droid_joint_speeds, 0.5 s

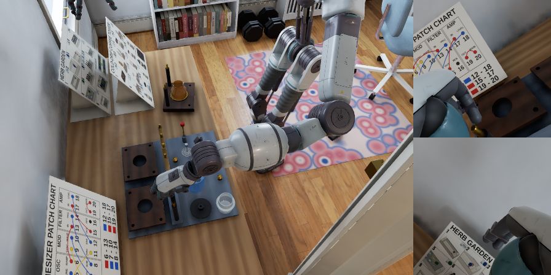R joints 93 45 -71 92 -121 78 -135, 817 -219 463, 0 0 -100, 100 0 0, 119, tips 21 -14 152, 30 130 154, 6 130 155. L joints 44 47 -28 75 55 -55 -3, 791 488 138, 4 -1 -100, -99 16 -4, 14, tips 24 -34 133, 26 -83 135, 9 -54 93. Torso joints 557. Base. Camera 881 1011 1162, -24 -55 -80, -91 41 -1

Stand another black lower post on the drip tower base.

[0.00, 0.00, 0.00, 0.00, 0.00, 0.00, 0.00, 0.00, 0.000, 0.000, 0.000, 0.000, 0.000, 0.000, 0.000, 0.000, 0.000, -0.01, -0.01, -0.03, -0.05, 0.01, 0.06, -0.02, 0.95, 0.001, -0.010, -0.002, 0.002, 0.016, 0.000, 0.000, 0.000, 0.000, 0.000, 0.000, 0.000, 0.000]
